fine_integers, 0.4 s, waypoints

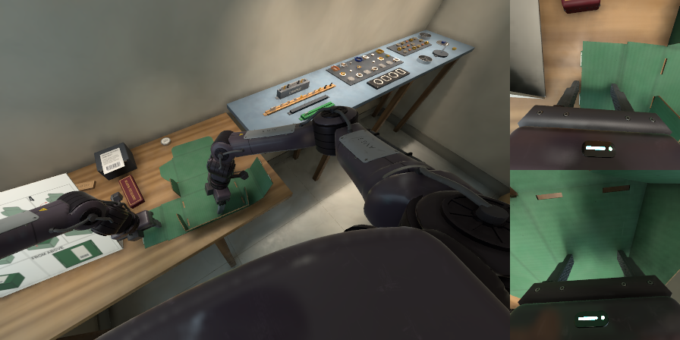R 475 -25 17, 0 26 -97, -100 -1 0, 83. L 467 228 17, 18 -6 -98, 1 -100 6, 60. Base. Camera 117 -29 697, 52 -23 -82, -41 -91 0
47469,-2470,1680,-20897,20716,2772,8336,46746,22787,1696,30669,234,2730,5955,0,0,0

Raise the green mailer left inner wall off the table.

47449,-2152,219,-21076,20631,2779,8365,46867,21684,1699,30668,238,2689,5955,5,11,11
